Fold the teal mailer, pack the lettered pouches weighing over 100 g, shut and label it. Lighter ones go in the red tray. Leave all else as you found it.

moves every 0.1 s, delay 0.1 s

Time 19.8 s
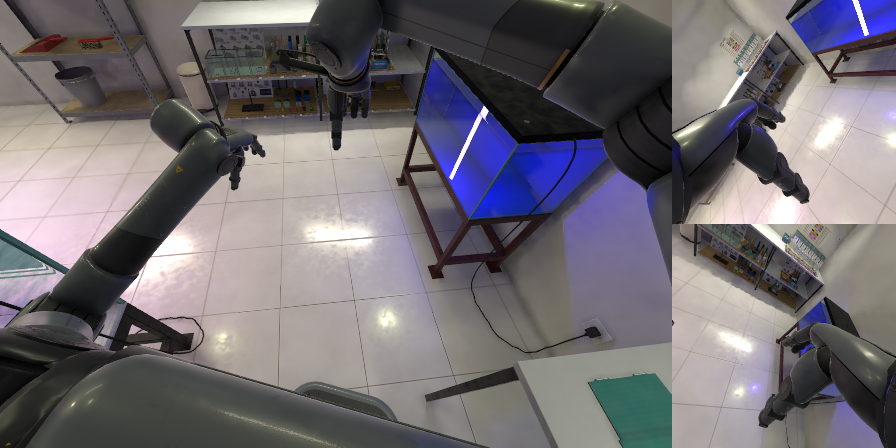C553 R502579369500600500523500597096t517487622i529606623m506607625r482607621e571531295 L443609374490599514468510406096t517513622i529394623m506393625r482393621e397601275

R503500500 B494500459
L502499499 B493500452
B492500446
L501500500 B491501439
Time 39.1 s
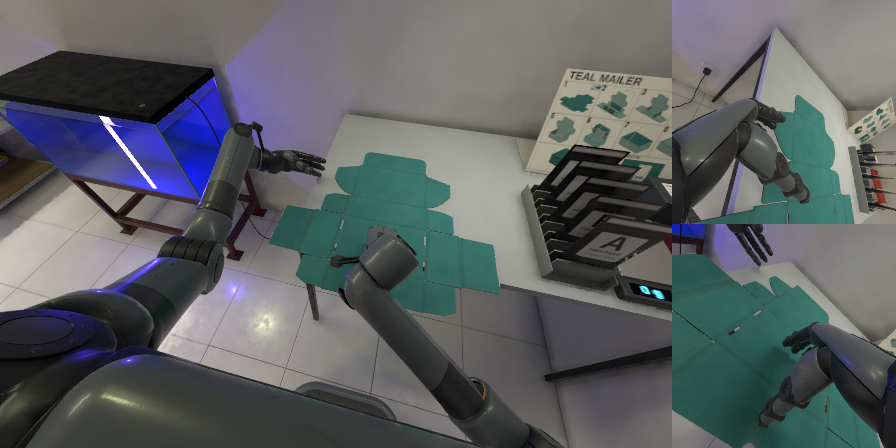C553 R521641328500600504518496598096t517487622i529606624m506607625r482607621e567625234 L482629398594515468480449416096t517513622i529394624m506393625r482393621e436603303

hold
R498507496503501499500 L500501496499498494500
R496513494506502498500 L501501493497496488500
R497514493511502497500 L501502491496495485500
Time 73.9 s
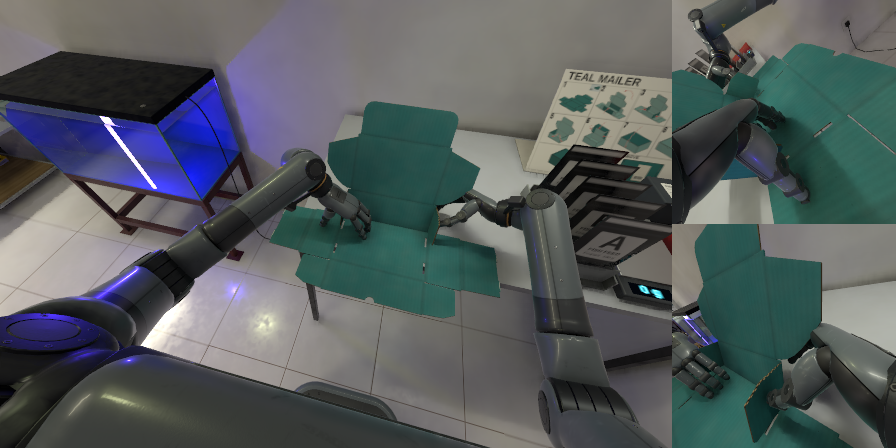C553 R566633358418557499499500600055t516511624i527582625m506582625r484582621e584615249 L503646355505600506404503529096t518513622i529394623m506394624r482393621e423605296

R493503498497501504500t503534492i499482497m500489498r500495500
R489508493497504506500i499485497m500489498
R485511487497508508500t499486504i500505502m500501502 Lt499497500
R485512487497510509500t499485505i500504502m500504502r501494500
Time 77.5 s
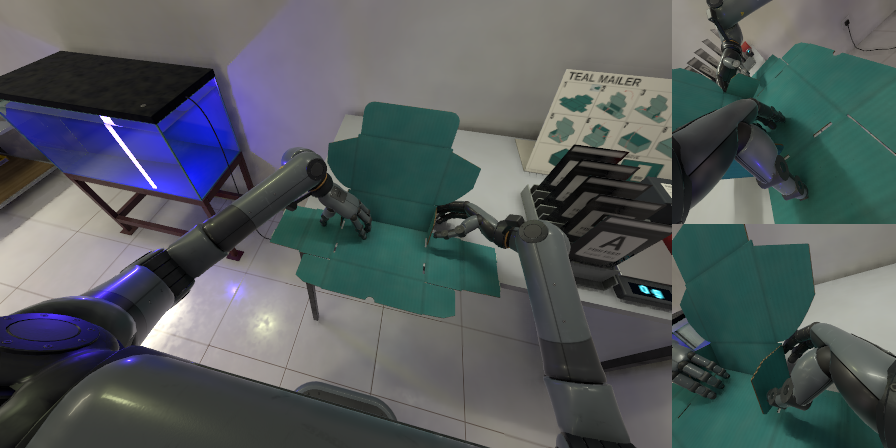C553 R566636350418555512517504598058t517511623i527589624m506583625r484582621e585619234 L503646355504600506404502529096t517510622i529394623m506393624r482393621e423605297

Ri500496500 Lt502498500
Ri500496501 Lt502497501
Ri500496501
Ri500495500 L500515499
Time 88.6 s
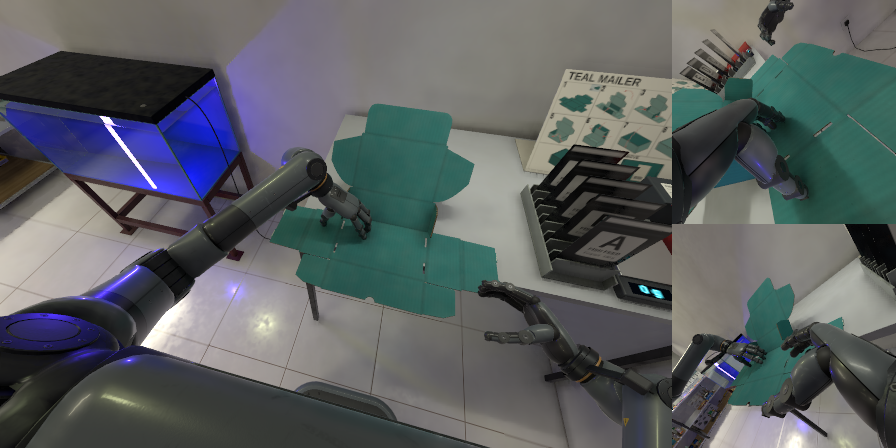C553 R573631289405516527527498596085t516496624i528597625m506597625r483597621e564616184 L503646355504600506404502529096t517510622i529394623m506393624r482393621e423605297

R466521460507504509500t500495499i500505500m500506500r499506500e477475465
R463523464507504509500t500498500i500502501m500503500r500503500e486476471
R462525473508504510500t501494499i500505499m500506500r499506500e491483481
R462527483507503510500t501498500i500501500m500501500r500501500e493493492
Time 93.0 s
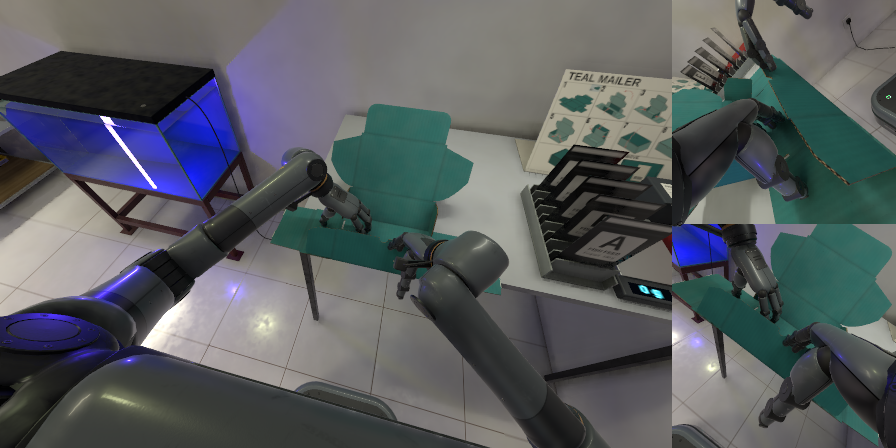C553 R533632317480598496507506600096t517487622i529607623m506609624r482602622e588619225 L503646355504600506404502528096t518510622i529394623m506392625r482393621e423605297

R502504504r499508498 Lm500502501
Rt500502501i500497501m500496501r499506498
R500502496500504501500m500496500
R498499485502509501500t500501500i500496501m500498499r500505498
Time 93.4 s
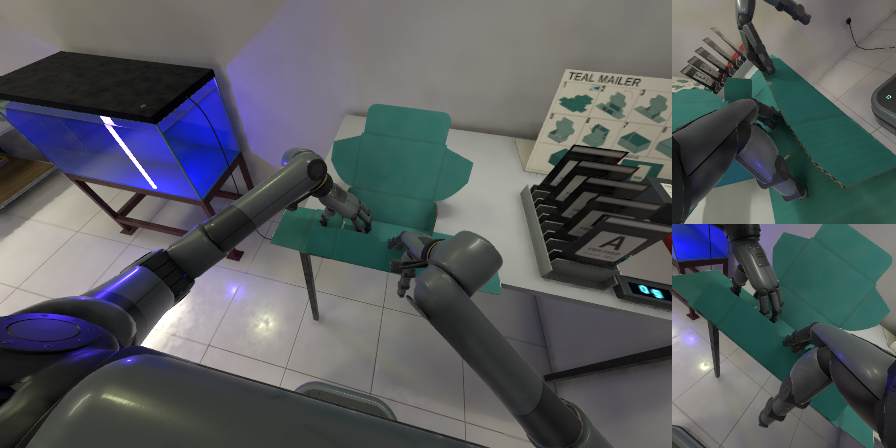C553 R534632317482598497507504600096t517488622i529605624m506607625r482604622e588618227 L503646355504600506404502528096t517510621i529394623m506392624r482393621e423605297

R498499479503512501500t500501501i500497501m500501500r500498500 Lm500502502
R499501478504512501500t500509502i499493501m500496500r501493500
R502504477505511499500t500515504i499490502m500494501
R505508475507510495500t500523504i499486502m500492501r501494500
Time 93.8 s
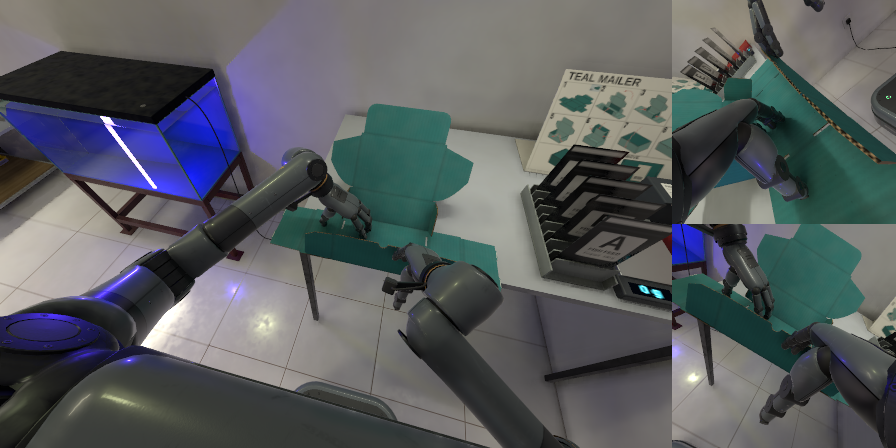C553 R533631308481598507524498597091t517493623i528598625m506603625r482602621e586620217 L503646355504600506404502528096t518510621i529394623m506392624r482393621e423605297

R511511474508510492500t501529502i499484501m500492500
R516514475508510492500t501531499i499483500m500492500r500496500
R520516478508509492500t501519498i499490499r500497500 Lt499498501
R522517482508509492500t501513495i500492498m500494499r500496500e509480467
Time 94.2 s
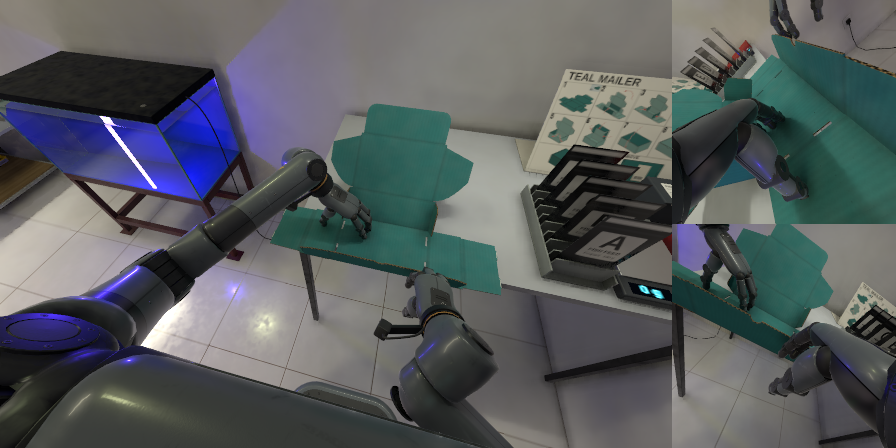C553 R537634299492598520536485592048t518523627i527581627m506594625r483597621e586615199 L503646355504600506404502528096t518510621i529394623m506392624r482393621e423605296

R524516487508510492500t499492498i500495498m500480499r502480500e508482475 Lm500502502
R526515491507510492500r502477500
R528516494507510492500t499484500i500504500m500493500r501488500 Lt498498500
R530516496507510492500t500485500i501511500m500507500r500504500 Lt498497500
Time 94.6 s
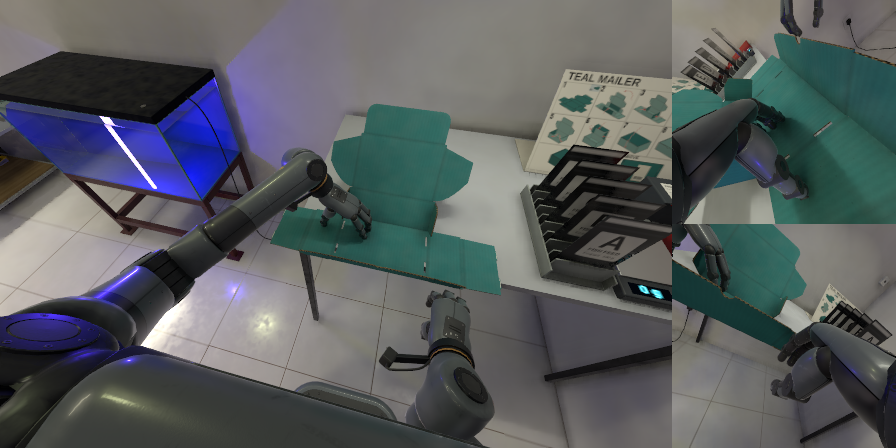C553 R549641292509594532546467582033t517524624i526572624m506574624r485576621e590608187 L503646355504600506404502528096t518510622i529394623m506393625r482393621e423605296

R522511498505507495500t500483500i501515500m500514500r499514500
R510505500t500486500i501513500m500512500r499512500
R503502502 Lm500502501
Ri500503500
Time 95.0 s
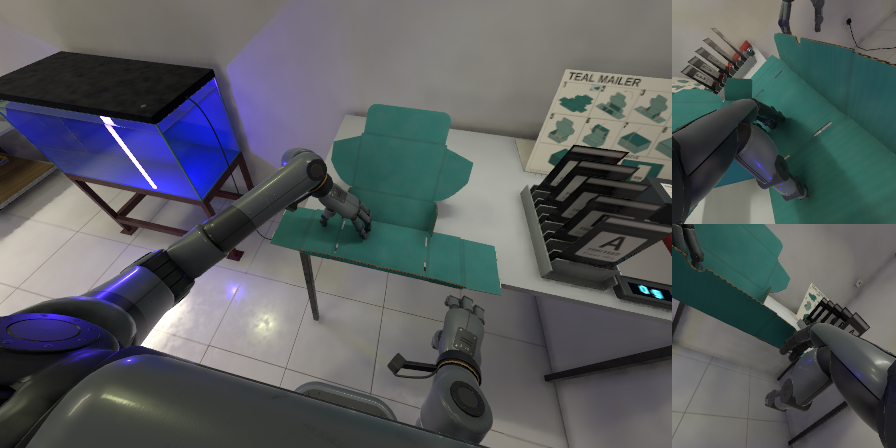C553 R557644291518591537551459576066t517506624i527589625m506588625r484588621e590605184 L503646355504600506404502528096t517510622i529394623m506393625r482393621e423605296

Rr500501500 Lt499497501
hold
Lm500503502
R500500502
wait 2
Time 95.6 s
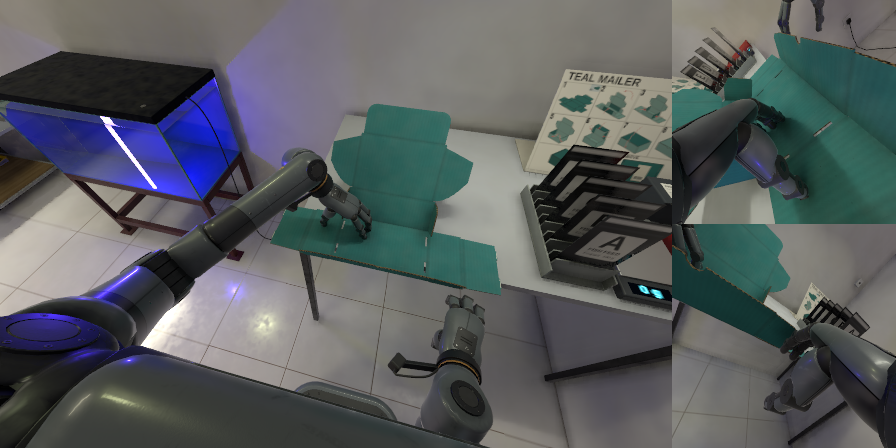C553 R557644291518591537551459576070t517503624i527590625m506590625r484590621e590605184 L503646355504600506404502527096t517510622i529394623m506393624r482393621e423605296

R501501502 Lt499497500
hold
Lt498498500
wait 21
Lm500503501
Lt499498500
hold
hold
hold
hold
Lm500504502
hold
hold
Lm500504503
hold
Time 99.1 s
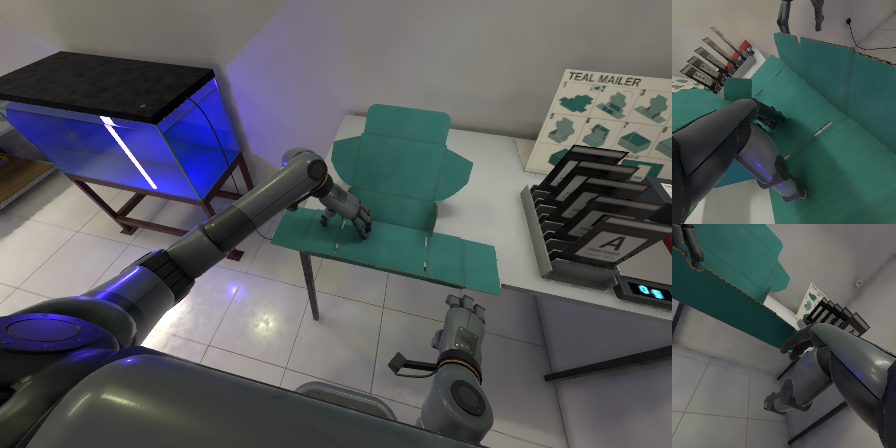C553 R557644291518591537551459576070t517503624i528590625m506590625r484590621e590605184 L503646355504600506404502528096t517510621i529394623m506393624r482393621e423605296

hold
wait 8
Lm500504501
hold
hold
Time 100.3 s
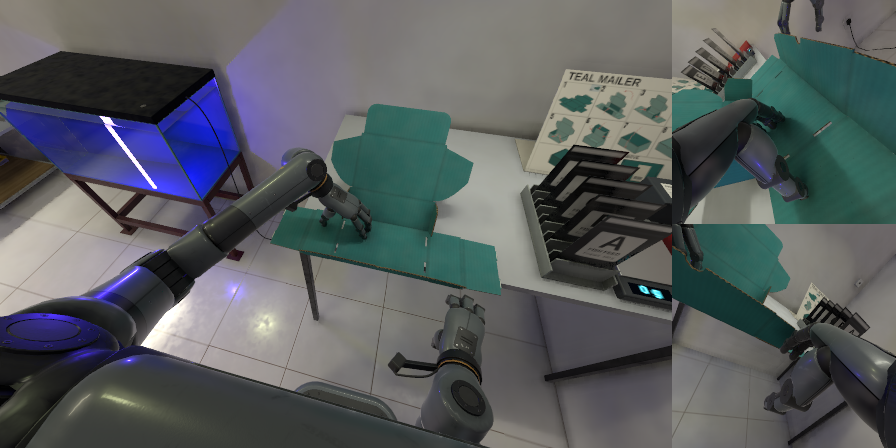C553 R557644291518591537551459576070t517503624i528590625m506590625r484590621e590605184 L503646355504600506404502528096t517510621i529394623m506393625r482393621e423605296

R511506518500499500500 Lm500504502
R519510535500498502500e511506521
R516501545499497506500e511510530
R506489547498496510500t500503500i500497500m500498500r500498500e508512533
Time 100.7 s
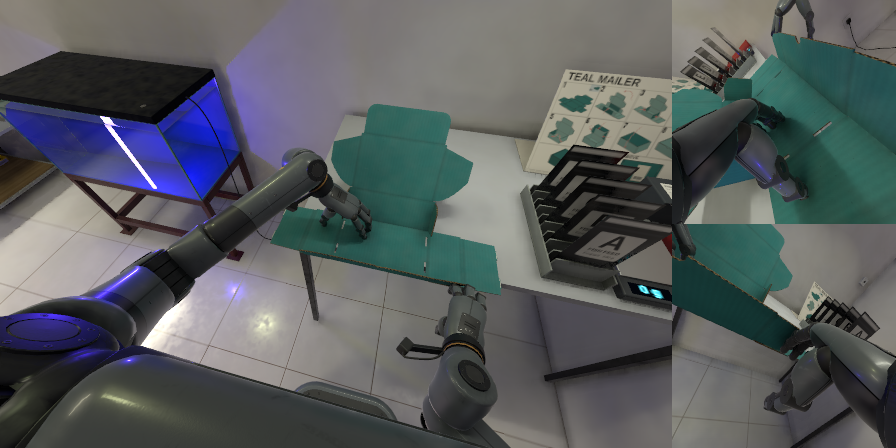C553 R562646300515592537550460577070t517503624i527590625m506590625r484590621e592606188 L503646355504600506404502528096t517510621i529394623m506393624r482393621e423605296

R491480540497492509500t500506500
R480478531498489506500t500514500i500494500m500496500r500495500 Lt498497501
R477484522497491503500t501524498i499488499m500492499
R481492515495496501500t501525497i499486499m500490499r500495500
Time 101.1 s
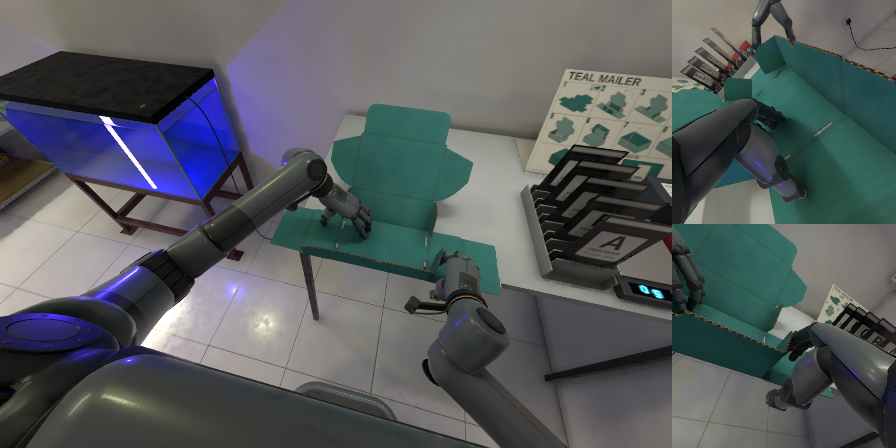C553 R556638315500594535544469584056t517513624i527583625m506586625r484586621e595611202 L503646355504600506404502528096t517511621i529394623m506393624r482393621e423605296

R486497512494499498500t500494500i500501500m500497500
R488498511494499497500t500488501i500504501m500499501r500495500e494509527
R489498510493499497500t500486501i500505501e495507525
R491499507493500498500t500498500i500501500m500498500r500498500e493506522
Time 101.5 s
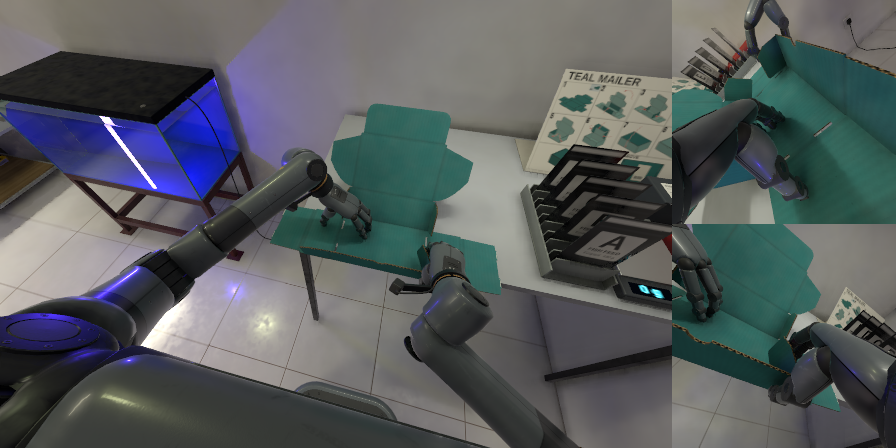C553 R550636319502596527541475587049t517515623i527580625m506581625r484581621e592615213 L503646355504600506404502527096t517511622i529394623m506393624r482393621e423605296

R492500505495500498500t500504500i500498500m500499500r501494500
R494500504497499498500t501513499i499493499m500498499
R495501503497499499500t501523496i499487498m500495499
R495501503498499499500t504535490i498480496m500491498
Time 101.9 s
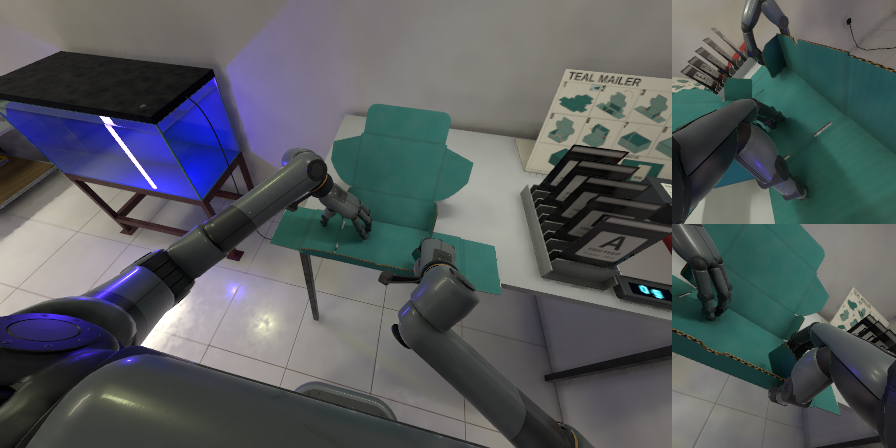C553 R547636320505598520540479589042t516519623i526577625m506579624r485575621e590617220 L503646355504600506404502527096t517510622i529394623m506393624r482393621e423605296

R495500502498499499500t505533488i499482495m500491498 Lm500503502
R496499503498499499500t504527490i499482495m500488498r500499500
R497499503t501512496r501493500
R497499503499499499500t501506499i499489497m500494500r501490500
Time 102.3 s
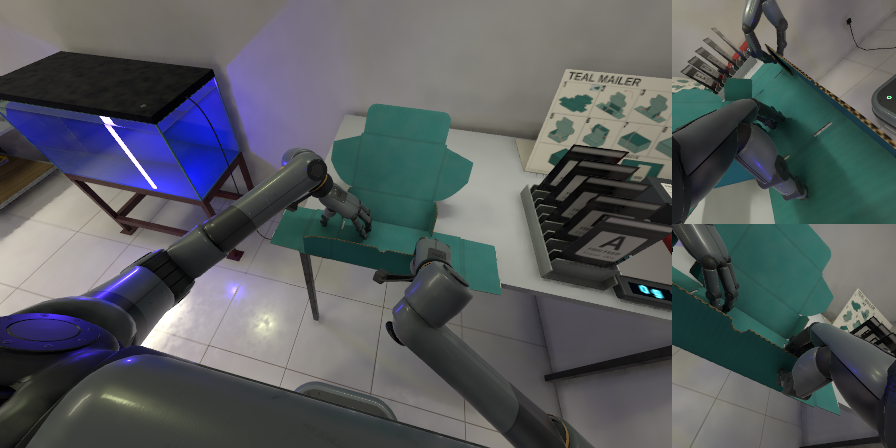C553 R545636320506598517539482590004t518544618i525562622m506566622r485574621e589618223 L503646355504600506404502527096t517510622i529394623m506393624r482393621e423605296

R497499503499498499500t501504499i499492498m500496500r501490500
R497500503499497500500t501504499i499490497m500497500r501493500
R497501503499495500500t501505499i499490498r500495500
R497501503500494501500t502509498i499489497m500498500
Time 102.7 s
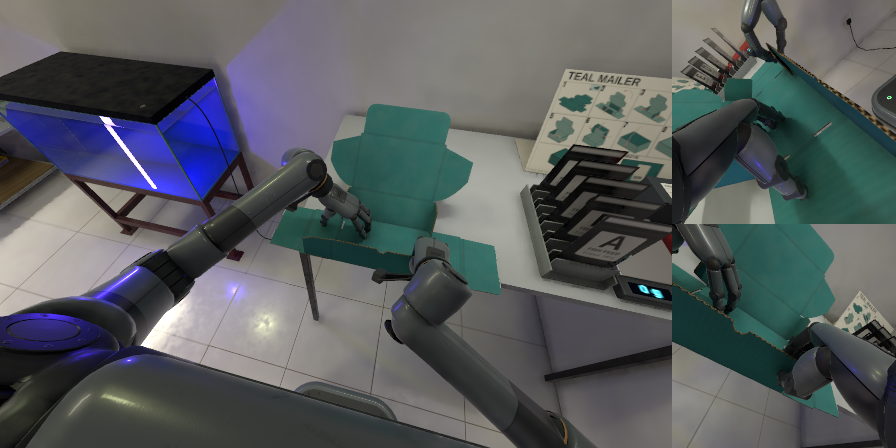C553 R545636320507598516536482592004t516541620i525560623m506562622r486562621e589618224 L503646355504600506404502527096t517510622i529394623m506393625r482393621e422606296

R497501503500494501500t504515494i499487495m500497499
R497502503500495500500t505519492i499486495m500496499 Lm500502502
R497502504500495500500t506522489i499483493m500495498
R497502504500494501500t506524488i498481492m500493498r500498500 Lt499497500
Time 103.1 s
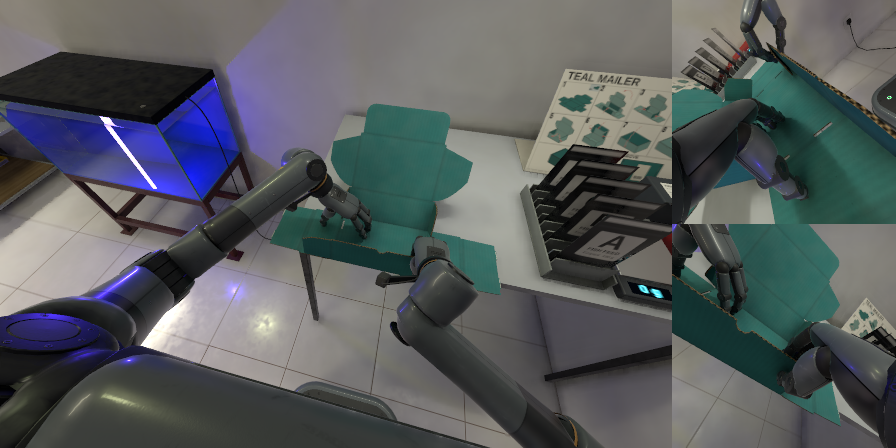C553 R544636320506598517529482594002t515541620i525560623m506560622r486560621e591617223 L503646355504600506404502527096t517510622i529394623m506393625r482393621e422606296

Rt506523489i498480492m500493498r500497500
Rt505520491i499484494m500494498
R497502503499500501500t504513496i499488496m500496499
R497502503499502501500t503508497i499492497m500498499
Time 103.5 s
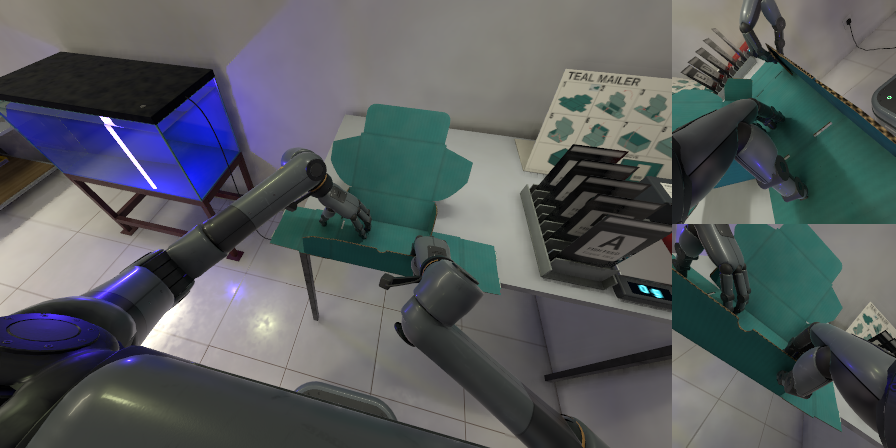C553 R545635320505598517526482595002t515541620i525560624m506559623r486558621e592616223 L503646356504600506404502528096t517510621i529394623m506393625r482393621e422606297

R497502503500503500500t501503499i500497499m500499500 Lm500502502
R497502503500503500500t500501500i500499500m500500499r500501500
R498502504500503500500t500500499i500501500m500501500
R500503504500503500500t501501499
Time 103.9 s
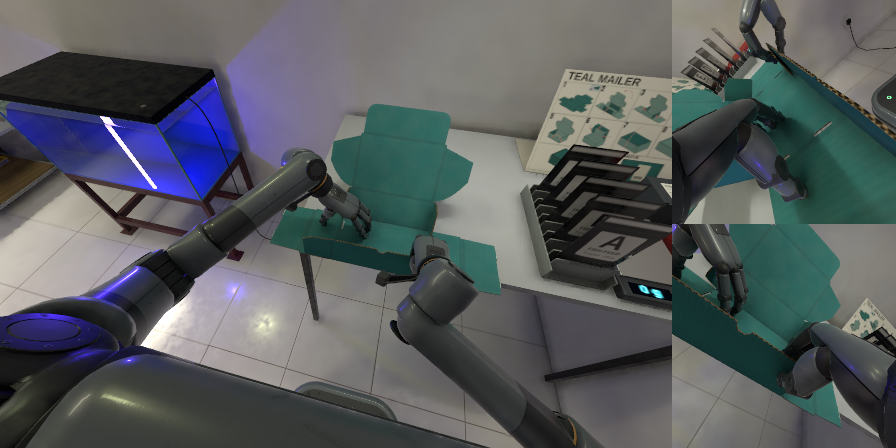C553 R544635320506598517530483594005t514539621i525561624m506560623r486559621e591617224 L503646355504600506404502528096t517510621i529394623m506393625r482393621e423605296

R502502504500503500500t501501499i500501500m500501500r500502500
R502502503500503501500t501500500i500503500m500503500r500504500
R503502503500503502500t502489501i501510500m500509501r499512500 Lt500498500
R505502503501502503500t503491502i501506500m500505501r499506500 Lm500503501
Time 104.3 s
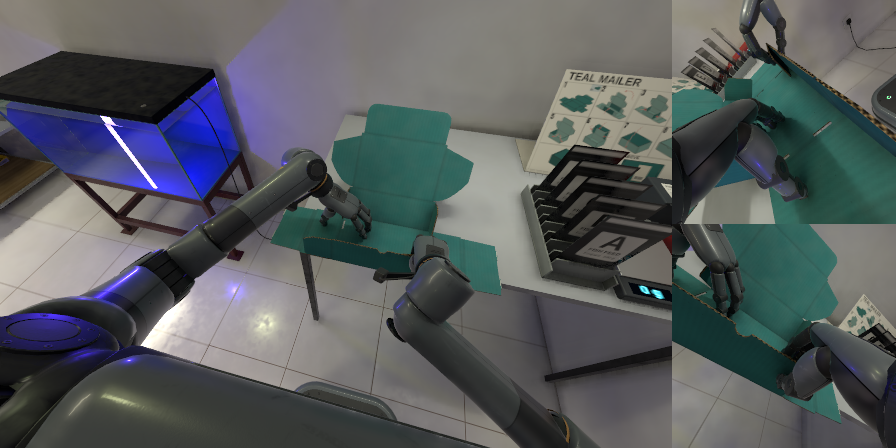C553 R545636321505598517534483592010t514537621i525564624m506562623r486562621e589618224 L503646355504600506404502528096t517510621i529394623m506392625r482393621e423605296

R506502503501502504500t503485502i501510500m500508501r499508500
R506501503501502504500t503489502m500504501r500503500
R507501503502501504500t502485501i501512500m500509501r499508499 Lt500498501
R507501502502501504500t501491500i500502500m500503500r500503499
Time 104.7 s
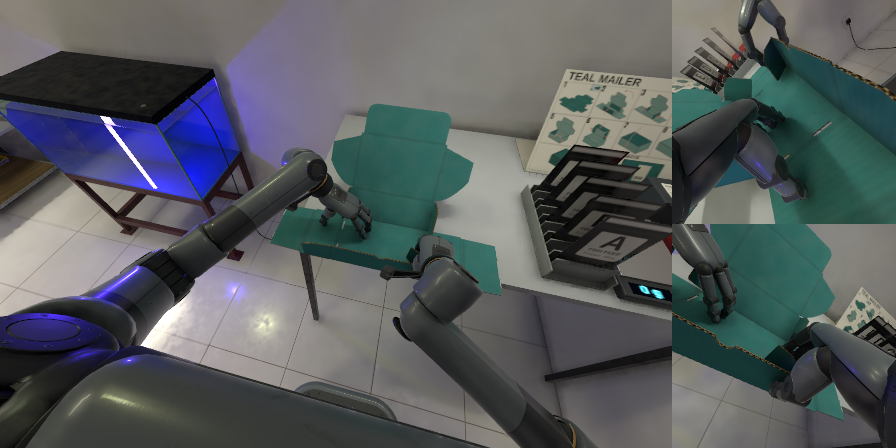C553 R547635321501598518538483591038t518519624i526575624m506571624r485571621e589618222 L503646355504600506404502528096t517510621i529394623m506392624r482393621e423605296

R509501501501502504500t500489499i500503500m500507500r499507500e506496492
R510501501501501504500t499498499m500504500 Lm500503502
R513501499500501506500t498498500i500504500m500506500r499507500
R518501497499500508500t498501500i500504500m500505500
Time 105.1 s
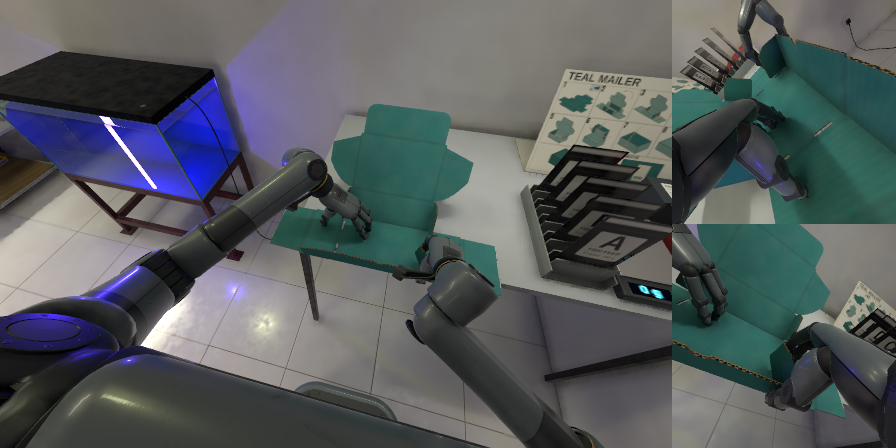C553 R550636321495598521540483590053t518510623i527580624m506578625r485578621e592616218 L503646355504600506404502528096t517510622i529394623m506393624r482393621e423605296

R526501492498500510500t499499500i500505500m500505500r500505500
R529500489498499511500i500502500
R520500492499499507500t500500501
hold
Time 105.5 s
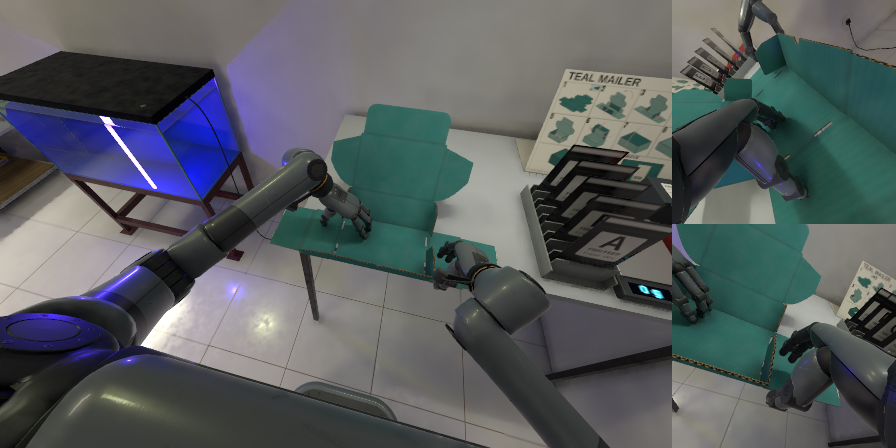C553 R560635317481596519541491591059t517509623i527584624m506583625r484584621e597611207 L503646355504600506404502528096t517510622i529394623m506393624r482393621e423605297

Rt500501500
hold
hold
hold
Lm500502502
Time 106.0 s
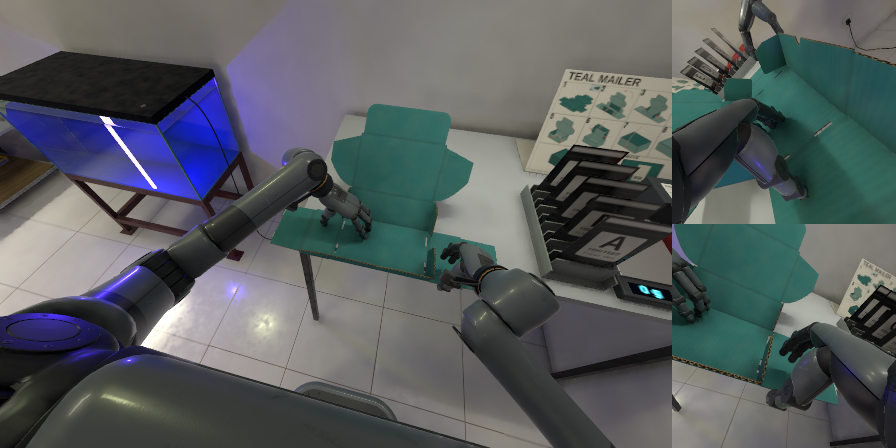C553 R560635316480596519541491591058t517510623i527584624m506584625r484584621e597610205 L503646355504600506404502528096t517510622i529394623m506393625r482393621e423605296

hold
Lt500498500
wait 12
Lm500503501
hold
hold
Lm500503502
hold
hold
hold
hold
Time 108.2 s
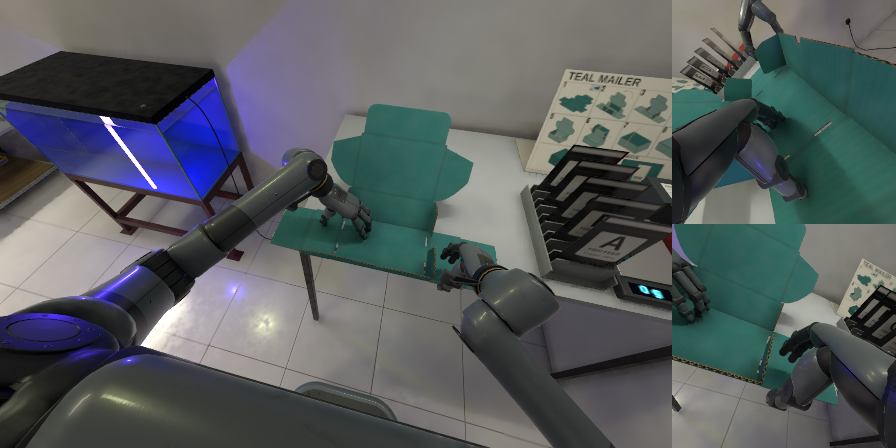C553 R560635316480596519541491591058t517510623i527584624m506584625r484584621e597610205 L503646355504600506404502528096t517510621i529394623m506393624r482393621e423605296

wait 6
Lm500504502
hold
hold
hold
hold
hold
Lm500504503
hold
hold
hold
hold
Lm500504501
hold
hold
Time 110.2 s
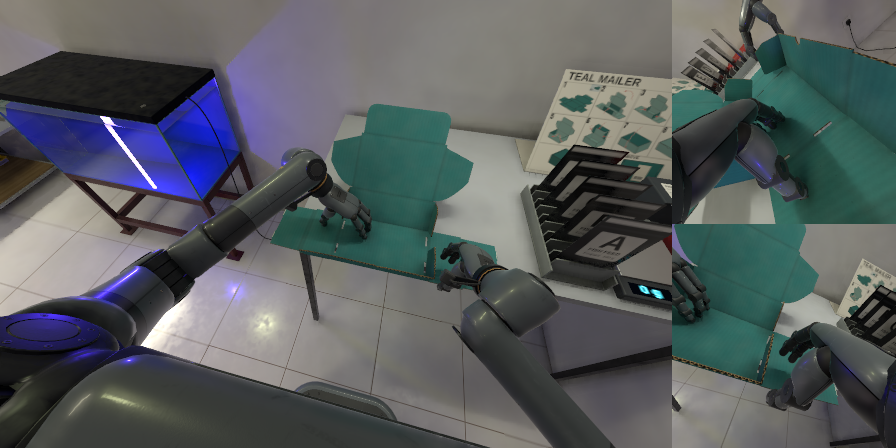C553 R560635316480596519541491591058t517510623i527584624m506584625r484584621e597610205 L503646355505600506404503528096t517510621i529394623m506393625r482393621e423605296

hold
R500501502e489507498
Re477515495
R500501502e471518494
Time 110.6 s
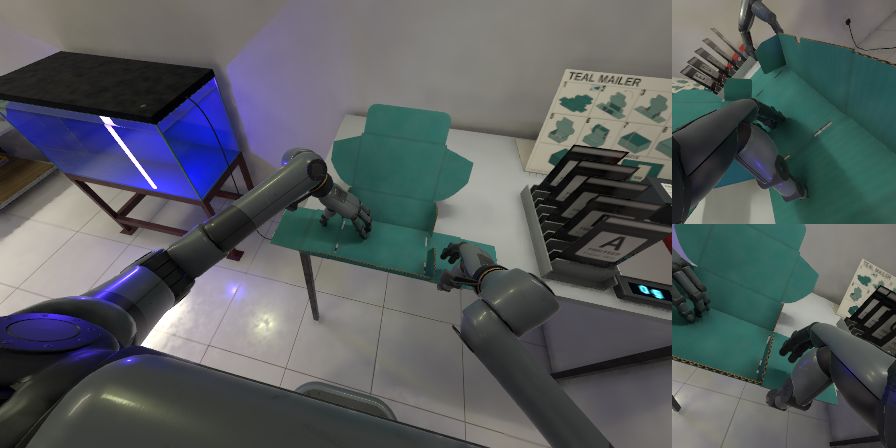C553 R560635316480596519541491591058t517510623i527584624m506584625r484584621e596611205 L503646355504600506404502528096t517510621i529394623m506393624r482393621e423605296

Re469517495
R500501502500500501500e474513496
Re486507498
hold
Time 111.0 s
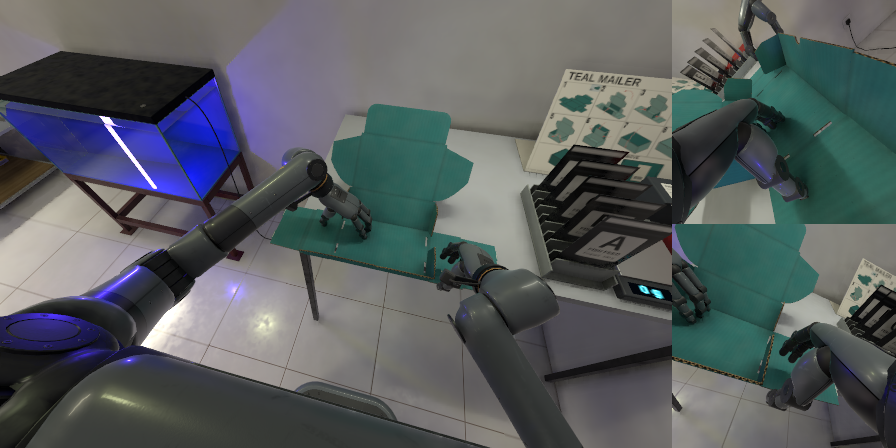C553 R561635316480596519542491591058t517510623i527584624m506584625r484584621e584618203 L503646355504600506404502528096t517510621i529394623m506393624r482393621e423605296

hold
hold
hold
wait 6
R507502497501499508500t500498500i500501500m500502500r500502500
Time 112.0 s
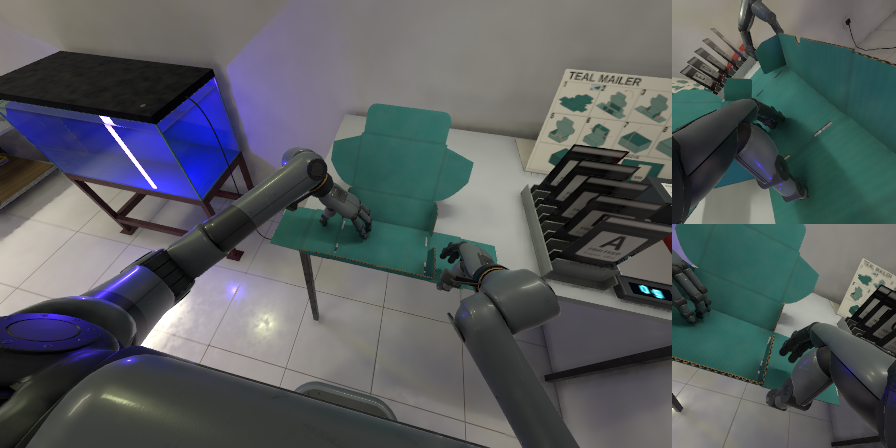C553 R560635316480596519542491590058t517510623i527584624m506584625r484584621e583618202 L503646355504600506404502528096t517510621i529394623m506393624r482393621e423605296

R514504492502497516500t500497500i500502500m500503500
R517504489503497519500t500496500i500503500m500504500r500503500
R516504488504497519500t500498500i500502500m500502500
R513504488504497519500t500497500i500503500m500503500r500504500
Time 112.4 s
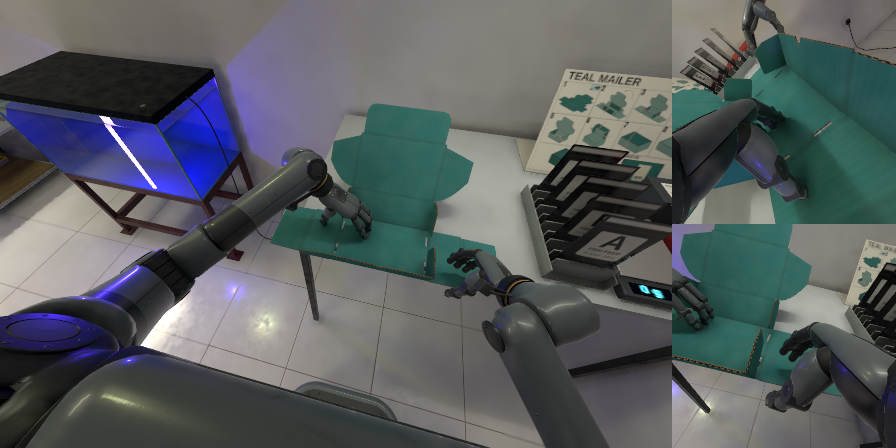C553 R565635312459589521539496592064t517507623i527587625m506587625r484587621e584615194 L503646355504600506404502528096t517510621i529394623m506393624r482393621e423605297

R510505489504497519500m500502500r500502500 Lt500498501m500503502
R507506488503498520500t500496500i500503500m500503500r500503500
R505506486503499520500t500498500
R502507483502500520500t500497500i500503500m500503500r500503500
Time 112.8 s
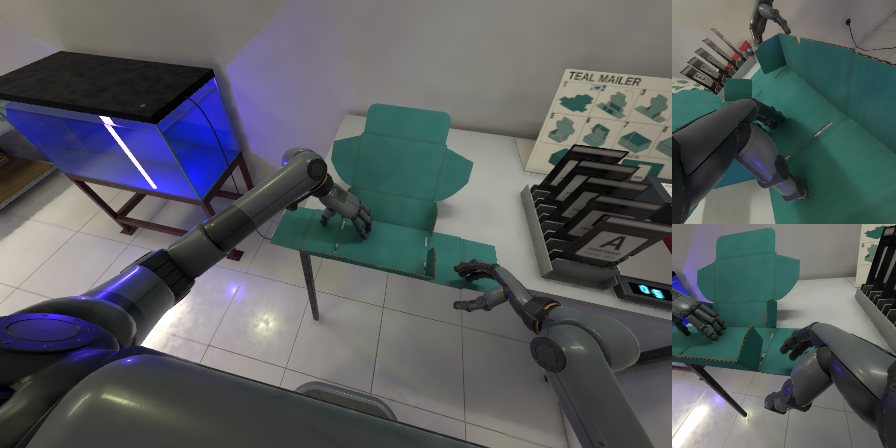C553 R567636307437574523536501593068t517504624i527589625m506589625r484589621e587607184 L503646355504600506404502528096t517510622i529394623m506393624r482393621e423605296

R500508482502500520500
R500509481501500520500t500497500i500503500m500503500r500503500
R500509482501500520500
R499511484502500520500t500497500i500502500m500502500r500502500
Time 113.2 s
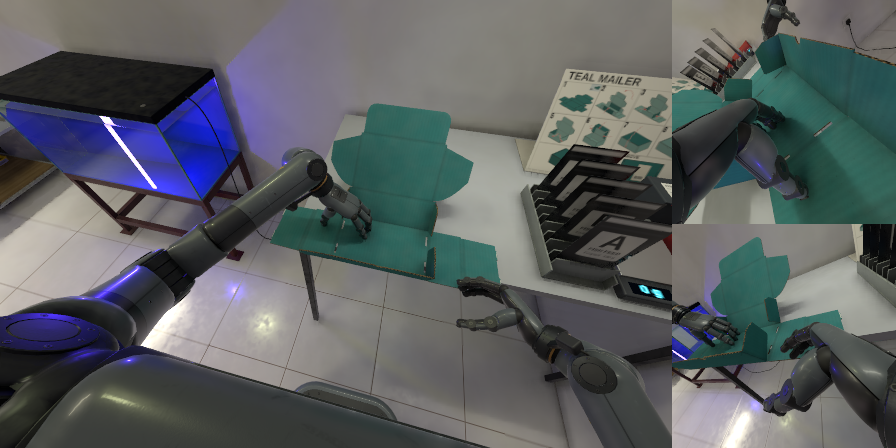C553 R567639298417549526534509594075t517501624i528593625m506593625r483593621e588601176 L503646355504600506404502528096t517510622i529394623m506393625r482393621e423605296

R498513488502500520500i500502500m500502500r500502500
R498520495503502519500 Lm500502502
R498527501504505518500
R497531506504507516500
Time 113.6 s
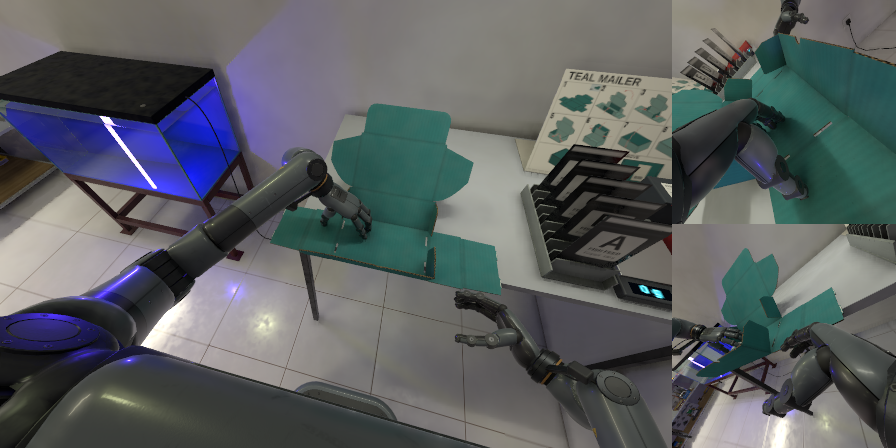C553 R566645293407523530533513593080t517499623i528595625m506595625r483595621e580604175 L503646355504600506404502528096t517510622i529394623m506393625r482393621e423605297

R497529512504507513500
R501518522503506508500
R505506531501504504500
R506496529500502502500
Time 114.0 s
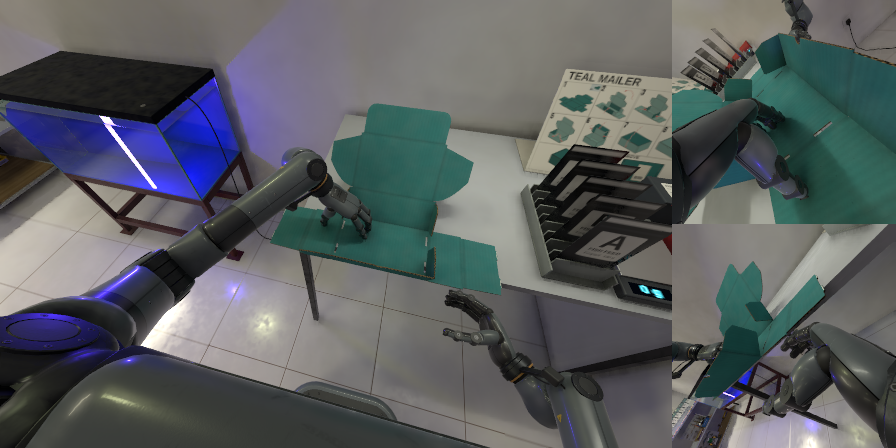C553 R566654298408506539539514591080t517498623i528595625m506595625r483595621e571614182 L503646355504600506404502528096t517510622i529394623m506393625r482393621e423605297

R504489521499502500500
R503481511498500493500
R502475505498498486500
R501477502497496482500 Lm500502501
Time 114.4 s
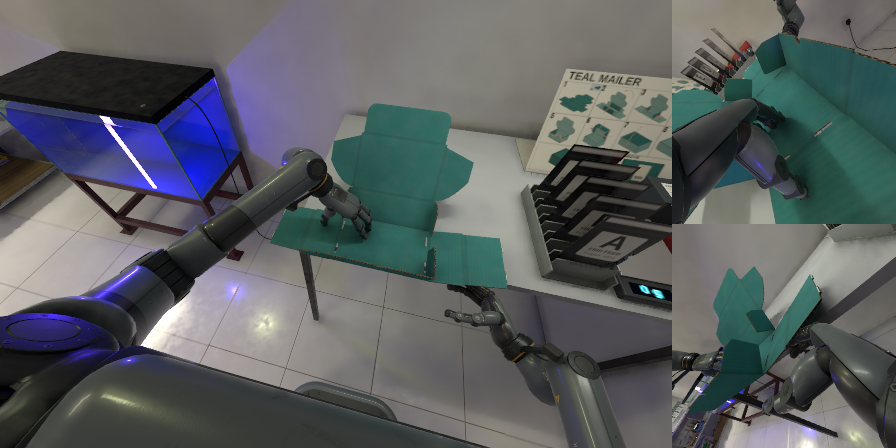C553 R568648307409511540541513590080t517499624i528594625m506595625r483595621e575615186 L503646355504600506404502528096t517510622i529394623m506393625r482393621e423605296

R501482502497495481500
R502488503501493482500
R503492503504492484500
R503495504505490485500 Lm500501502
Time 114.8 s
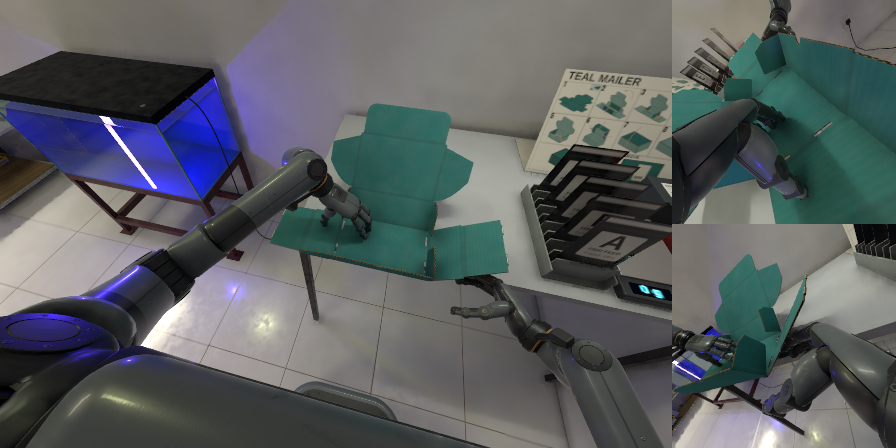C553 R568642307412536532535503594080t517499624i528595625m506595625r483595621e586608183 L503646355504600506404502528096t517510622i529394623m506393624r482393621e423605296

R503496504505489484500
R503497505506489484500
R503496505506489485500
R503494506506489485500
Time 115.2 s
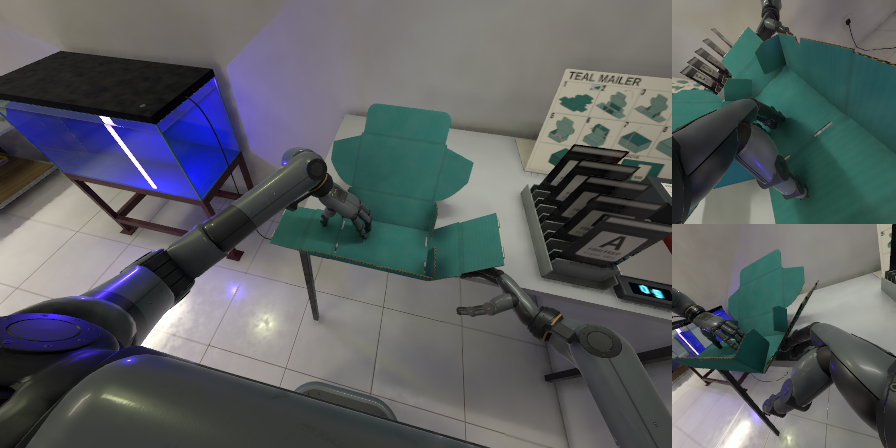C553 R570640308419554522519489598080t517499624i528594625m506595625r483595621e591606186 L503646355504600506404502528096t517510622i529394623m506393625r482393621e423605296

R502489508507489486500
R501476513508489487500
R501464517510488488500
R502461520511488489500i500502500
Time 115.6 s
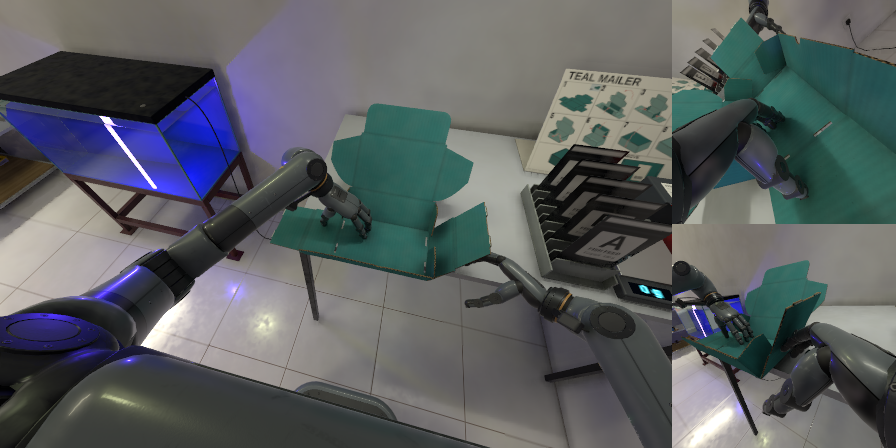C553 R571633311428568516499477597079t517499624i528594625m506595625r483595621e597604191 L503646355504600506404502528096t517510622i529394623m506393625r482393621e423605296

R500466520511488490500e517494524 Lm500501501
R493479520511487491500i500502500
R485491519511486492500
R478497519511486492500
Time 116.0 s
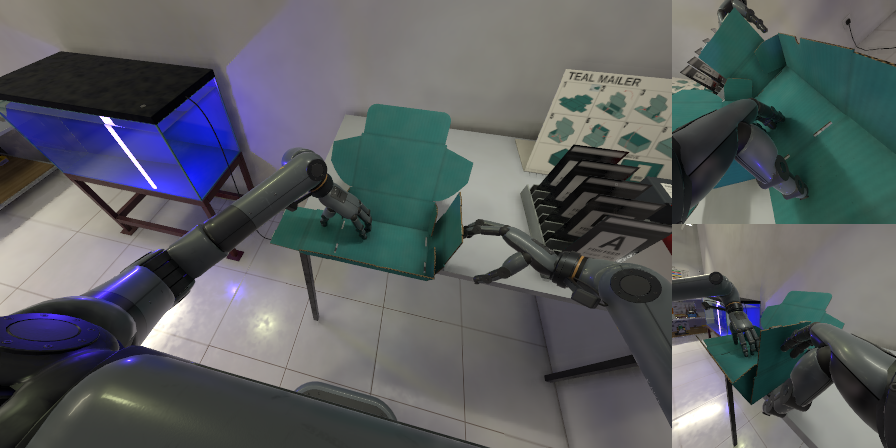C553 R570621318436575515479464591080t517498624i528595625m506595625r483595621e604602201 L503646355504600506404502528096t517510622i529394623m506393625r482393621e423605296

R476499517510487492500
R487501511508490494500
R502504504506493497500
R524509497503496499500
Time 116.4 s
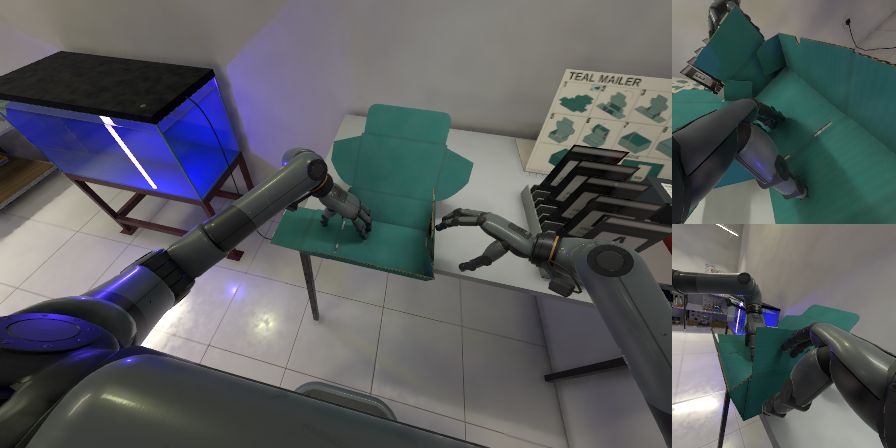C553 R562621323442580515458454578080t517498624i528596625m506595625r483595621e605604211 L503646355504600506404502528096t517510622i529394623m506393624r482393621e423605296

R541513491 Lt500498500
R551515488
R550515489
R532509494i500499500
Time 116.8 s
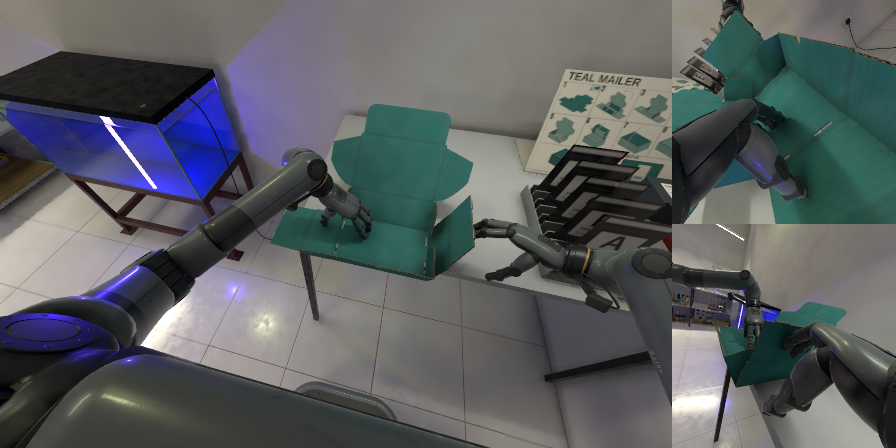C553 R580626319442580516456453576081t517498624i528596625m506595625r483595621e605604209 L503646355504600506404502528096t517510622i529394623m506393624r482393621e423605297

R512504499
hold
hold
hold
